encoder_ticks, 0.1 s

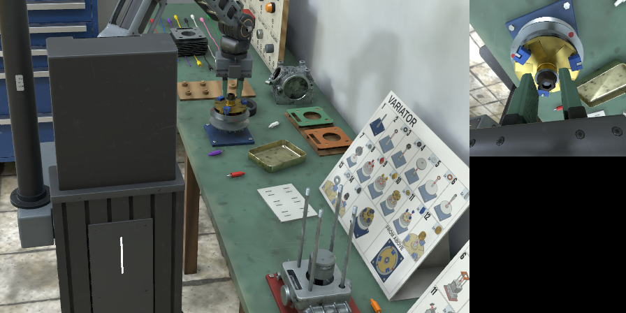R joints 55 28 104 0 48 135, 320 -368 138, 0 1 -100, -18 -98 -1, 28. Torso joints 483. Base. Camera -1361 121 946, 83 -25 -50, -26 -96 6
2671,2367,3235,2050,2596,3588,28,483,0,0,2048

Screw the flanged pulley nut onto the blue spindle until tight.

2656,2363,3194,2050,2642,3604,68,483,0,0,2048
